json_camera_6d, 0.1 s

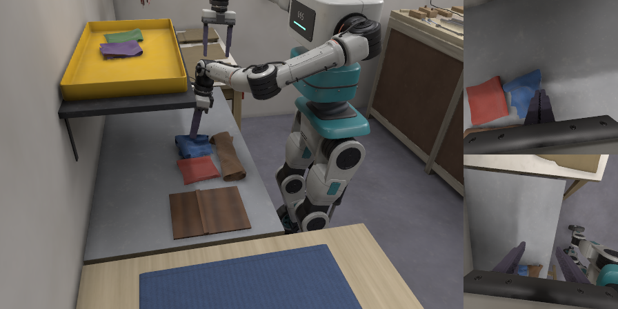R -64 -416 1499, -9 89 46, 97 -2 23, 80. L -146 -76 1379, -24 86 46, -17 -50 85, 2. Base. Camera 756, 1 -83 -56
{"right": {"position": [-0.064, -0.416, 1.499], "rotation": [-0.214, -0.464, 0.860, 0.973, -0.022, 0.230], "gripper": 0.080}, "left": {"position": [-0.146, -0.076, 1.379], "rotation": [-0.955, -0.126, -0.267, -0.172, -0.499, 0.849], "gripper": 0.002}, "base": [0.000, 0.000, 0.000]}

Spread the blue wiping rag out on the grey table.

{"right": {"position": [-0.064, -0.416, 1.499], "rotation": [-0.214, -0.464, 0.860, 0.973, -0.022, 0.230], "gripper": 0.080}, "left": {"position": [-0.145, -0.073, 1.374], "rotation": [-0.955, -0.128, -0.266, -0.172, -0.492, 0.854], "gripper": 0.022}, "base": [0.000, 0.000, 0.000]}
